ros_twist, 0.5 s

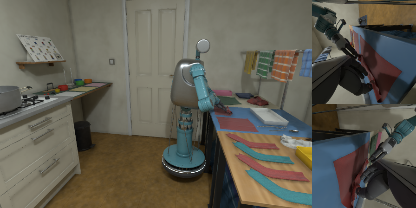R 354 -76 821, 79 -1 -61, 1 100 0, 24, tips 15 27 124, 21 66 125, 4 66 126. L 352 86 818, 79 0 -62, -3 100 -3, 25, tips 15 -27 125, 21 -66 125, 4 -67 125. Base. Camera 2 -1649 1322, -18 94 -29, 98 18 0

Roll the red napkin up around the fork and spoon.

right_twist: {linear: {x: 0.019, y: -0.007, z: 0.037}, angular: {x: 0.05, y: 0.57, z: -0.06}}
right_gripper: {position: 0.024}
right_thumb: {thumb_x: 0.000, thumb_y: 0.000, thumb_z: 0.000}
right_index: {index_x: 0.000, index_y: 0.000, index_z: 0.000}
right_middle: {middle_x: 0.000, middle_y: 0.000, middle_z: 0.000}
left_twist: {linear: {x: 0.020, y: 0.007, z: 0.040}, angular: {x: -0.04, y: 0.58, z: 0.04}}
left_gripper: {position: 0.024}
left_thumb: {thumb_x: 0.000, thumb_y: 0.000, thumb_z: 0.000}
left_index: {index_x: 0.000, index_y: 0.000, index_z: 0.000}
left_middle: {middle_x: 0.000, middle_y: 0.000, middle_z: 0.000}
cmd_vel: {linear: {x: 0.000, y: 0.000}, angular: {z: 0.000}}
